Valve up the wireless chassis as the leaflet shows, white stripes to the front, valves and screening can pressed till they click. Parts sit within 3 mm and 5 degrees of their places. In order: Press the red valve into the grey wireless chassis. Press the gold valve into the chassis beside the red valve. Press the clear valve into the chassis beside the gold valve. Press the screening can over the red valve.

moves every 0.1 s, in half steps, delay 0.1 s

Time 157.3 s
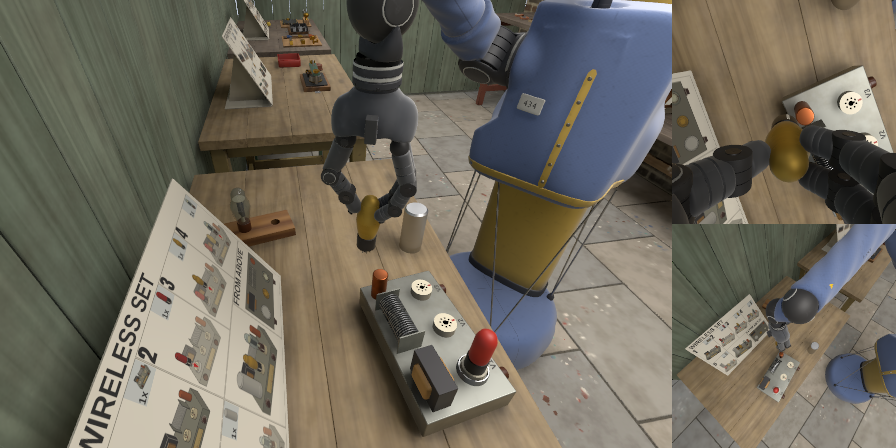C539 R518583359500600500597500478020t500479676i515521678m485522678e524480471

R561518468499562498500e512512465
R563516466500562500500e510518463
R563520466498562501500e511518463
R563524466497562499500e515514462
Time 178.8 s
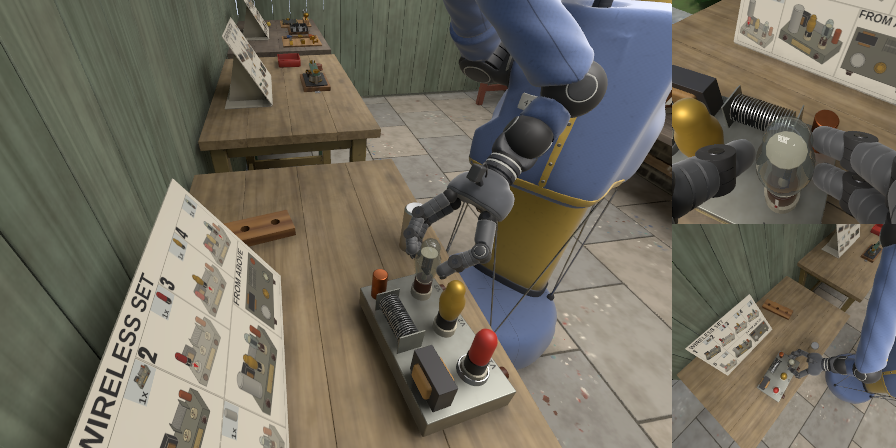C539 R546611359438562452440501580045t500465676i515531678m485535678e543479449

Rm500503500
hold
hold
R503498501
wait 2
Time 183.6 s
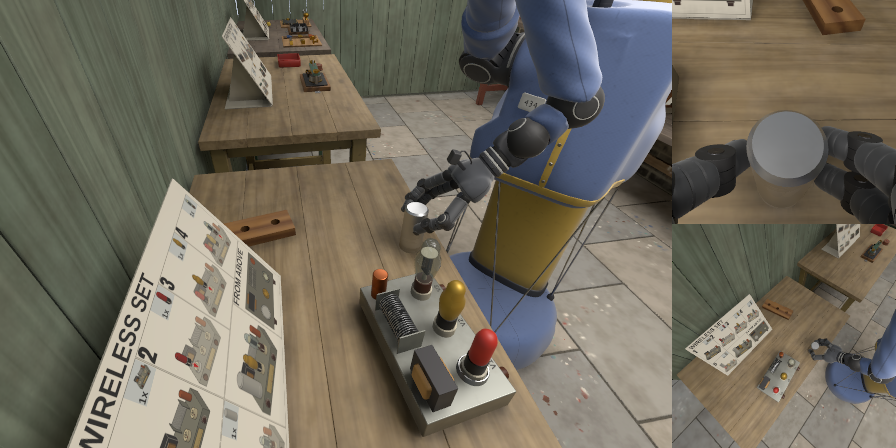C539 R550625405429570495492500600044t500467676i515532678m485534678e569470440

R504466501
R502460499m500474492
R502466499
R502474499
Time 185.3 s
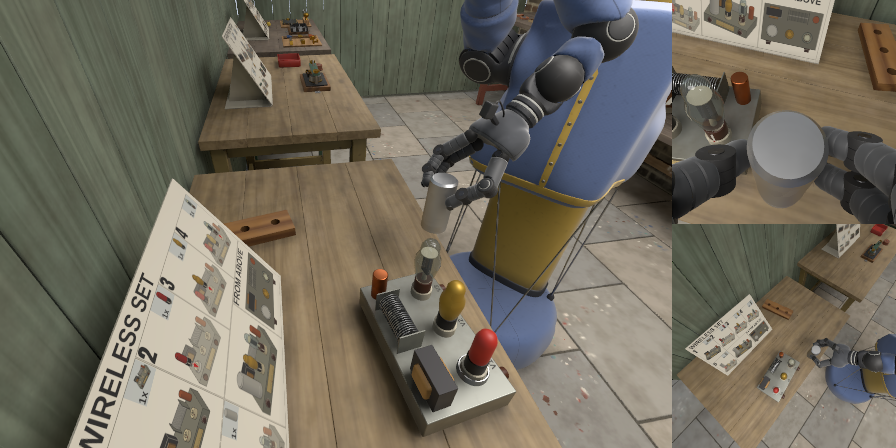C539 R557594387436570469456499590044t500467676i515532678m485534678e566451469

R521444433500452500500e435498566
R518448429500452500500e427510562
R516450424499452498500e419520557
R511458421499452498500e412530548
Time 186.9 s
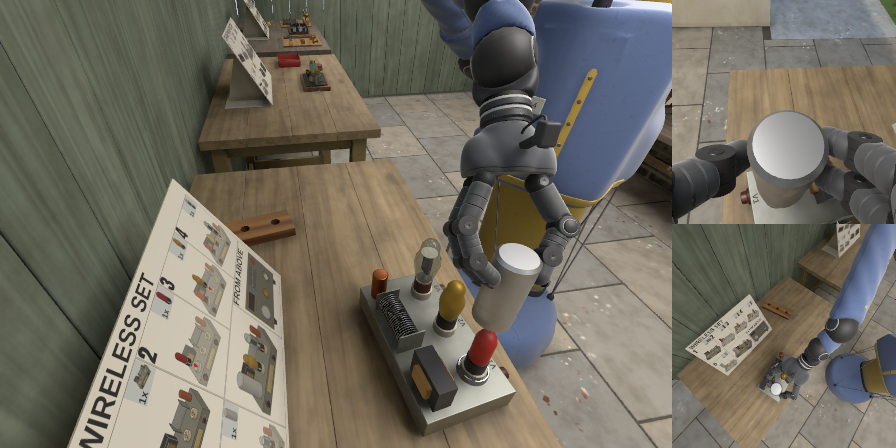C539 R557582322500572430400499499044t500467676i515532678m485534678e521479478

hold
hold
hold
hold
R504508499
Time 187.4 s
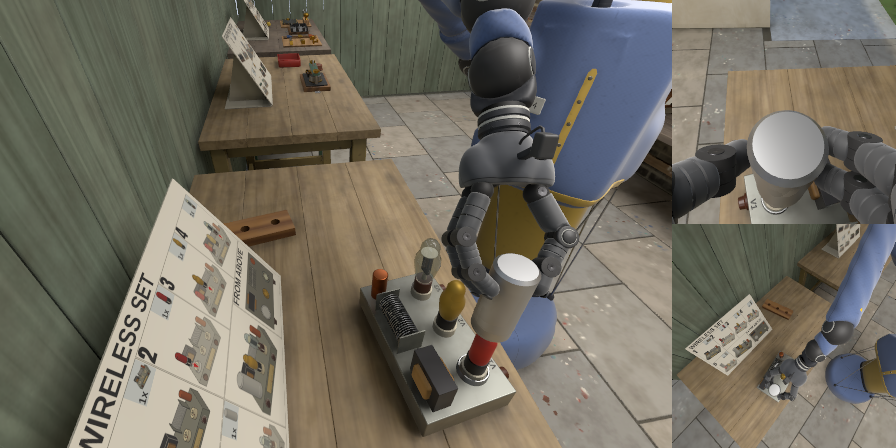C539 R557584321500571430400499499044t500467676i515532678m485534678e520481476

R504520499
R506532500
R506538500
R506544498
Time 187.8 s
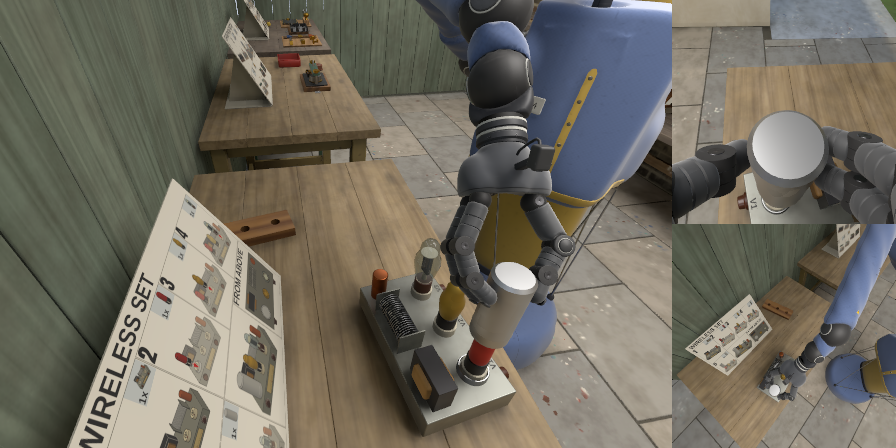C539 R557588321500571430400499499044t500467676i515532678m485534678e519483474

R504550499
R503552501e488528481
R503550501e488526483
R503546501e488530483
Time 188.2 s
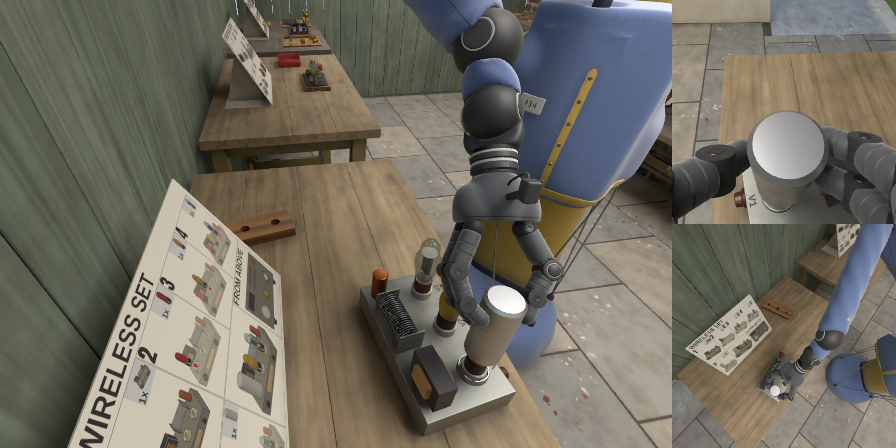C539 R558599321500571430400499499044t500467676i515532678m485534678e517488471

R503542501e487530485
R503534501e490526487
R504528501t500530489e490522488
R504520501e493518490
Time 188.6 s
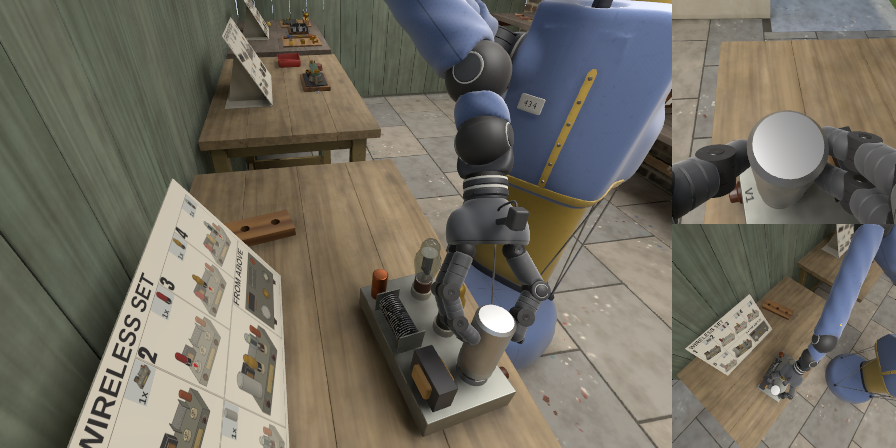C539 R558608321500571430400499499044t500467676i515532678m485534678e516493467

R502512499e494512494
R502506499
hold
hold
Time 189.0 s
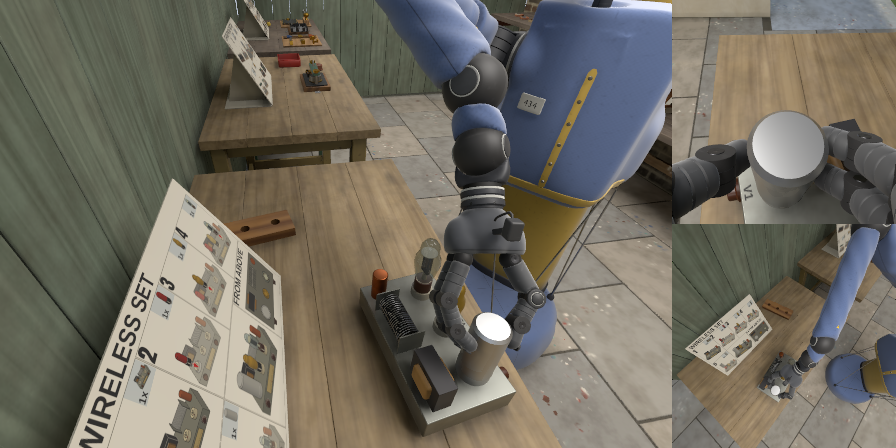C539 R558612321500571430400499499044t500467676i515532678m485534678e515494466

hold
R502500499
R502504499
R503508501
R504508501
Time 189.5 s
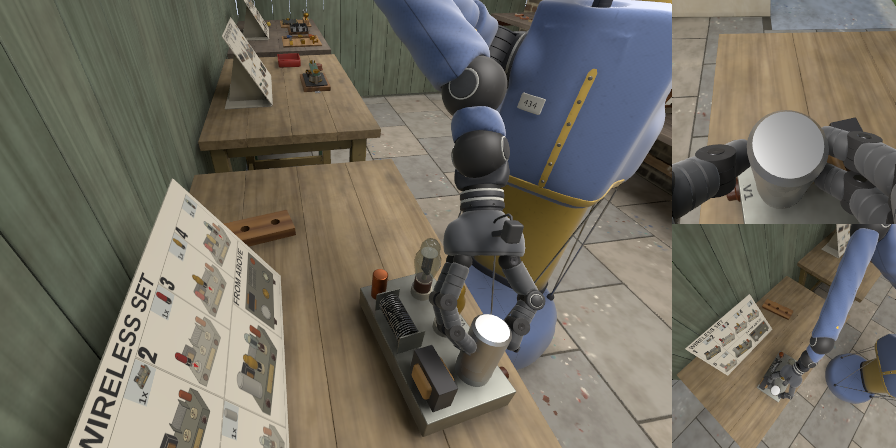C539 R558613321500571430400499499044t500467676i515532678m485534678e515495466

R504510501
R502514499
R502518499
R502522499
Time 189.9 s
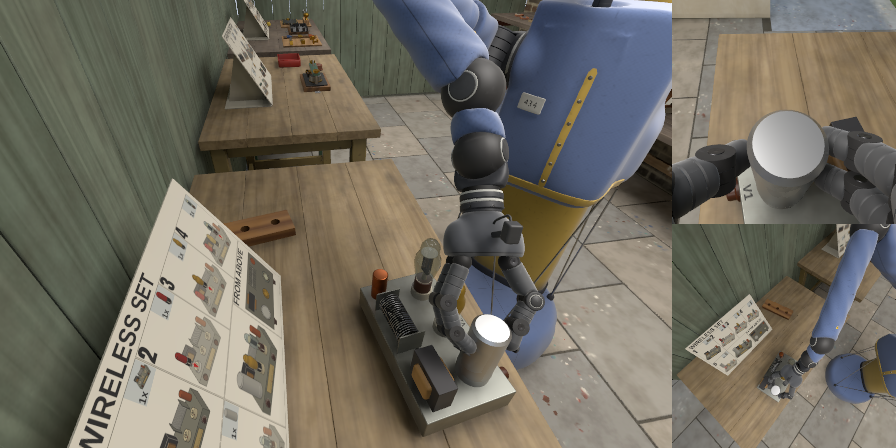C539 R558613321500571429400499499044t500467676i515532678m485534678e514496466

R502526499t500531488
R502498499
hold
hold
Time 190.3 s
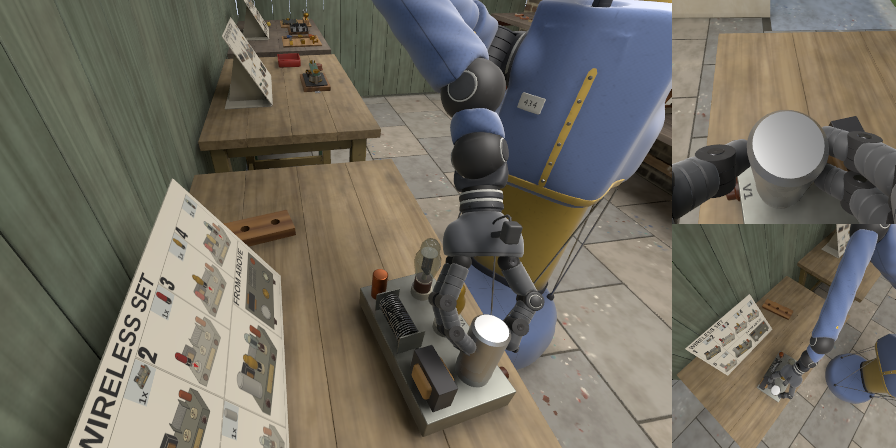C539 R558613321500571430400499499044t500467676i515532678m485534678e514496466

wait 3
R504496501
R504494501
hold
hold
R502498499t500516495i500487497m500487497
R502500499t500499500i500499500m500499500
R503498501t500499500i500501500m500501500
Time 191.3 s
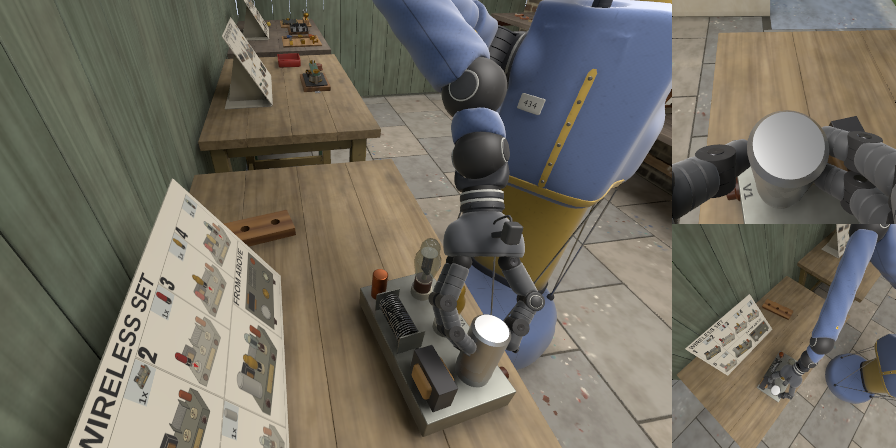C539 R558613321500571430400499499044t500466676i515532678m485534678e514496466

R504494499t500498500i500503500m500503500
R504494499t500498500i500503500m500504500
Rt500492500i500509500m500508500
Rt500491500i500510500m500508500
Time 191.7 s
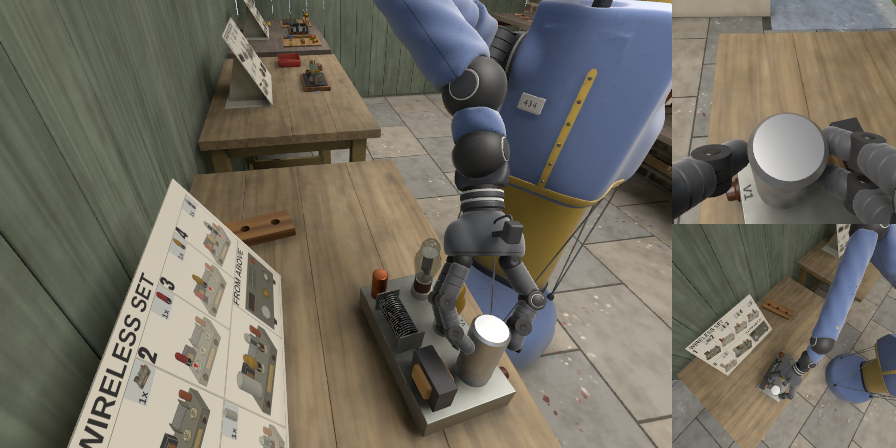C539 R558612321500571430400499499050t500463676i515535678m485537678e514495466

Ri500508500m500506500
Rt500496501
R503496501i500501500m500501500
R503482510
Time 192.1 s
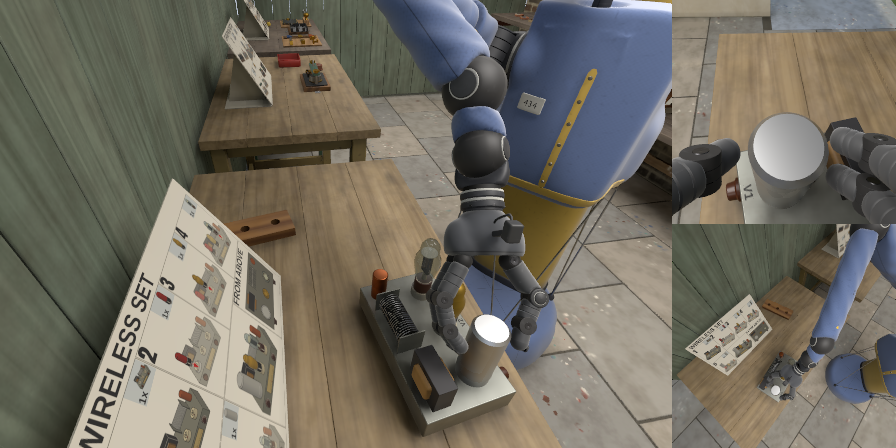C539 R558612321500571430400499499067t500455676i515545678m485545678e514495466

R504464520t500496500i500504500m500504500
R504442532t500488500i500513500m500513500
R504428541t500487500i500513500m500513500e502458552
R506420540e507454555
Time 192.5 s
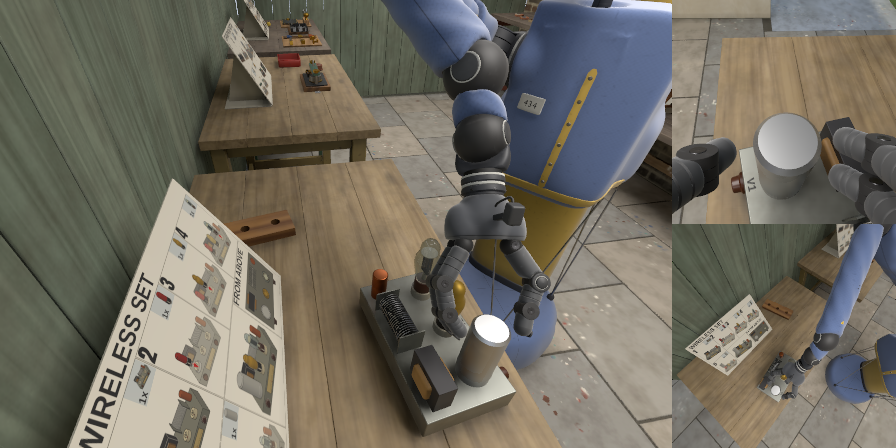C539 R558606325500571430400499499077t500450677i515549678m485549678e514491471

R509420537e508458554
R509430529e508466546
R509440522e507472536
R509454514e506480525
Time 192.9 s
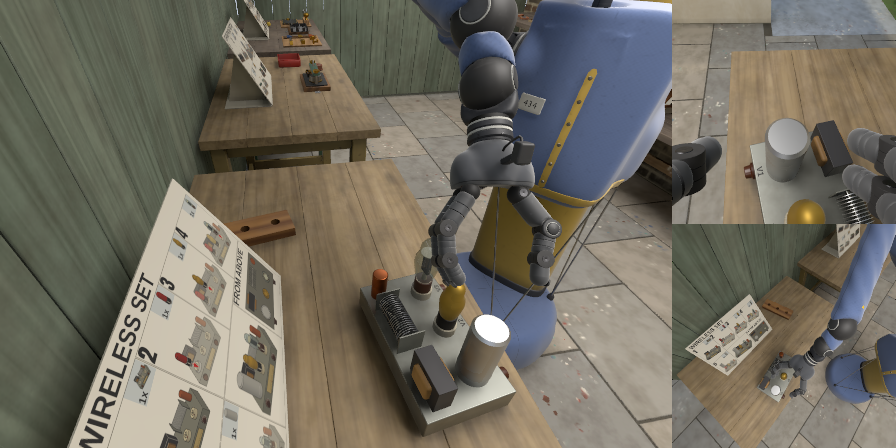C539 R559590333500571429400499499095t500441677i515558678m485558678e516481483

R509468510e503488518
R506484505e500496508
hold
hold
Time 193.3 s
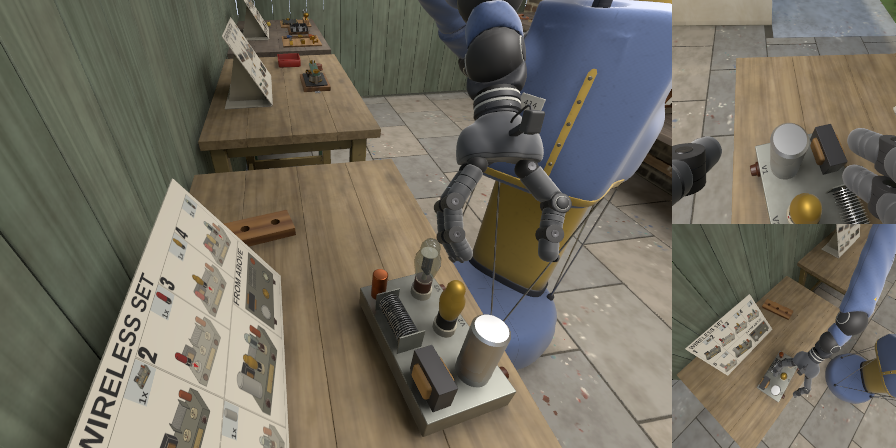C539 R560583335500571430400499499095t500441677i515558678m485558678e518478487

hold
hold
hold
hold
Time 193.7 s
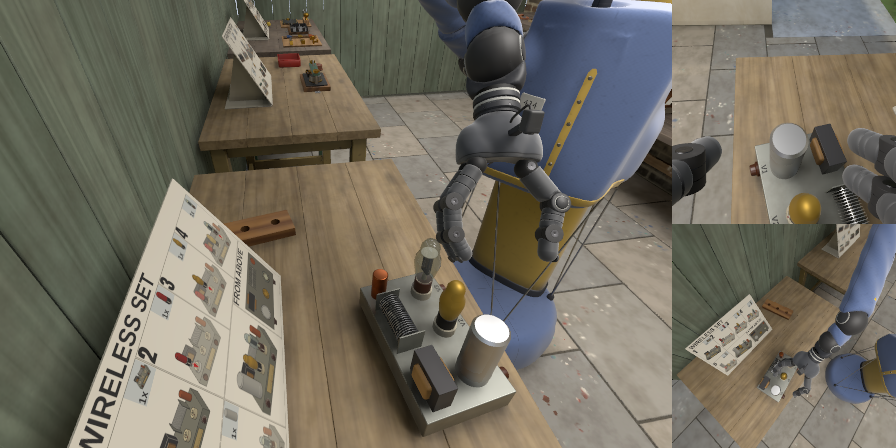C539 R560583335500571430400499499095t500441677i515558678m485558678e518477487

hold
hold
hold
hold
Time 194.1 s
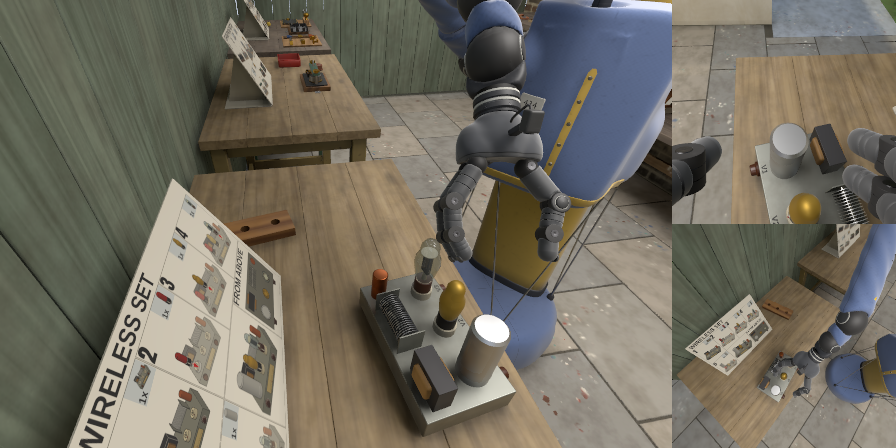C539 R560583335500571430400499499095t500441677i515558678m485558678e518477487

done
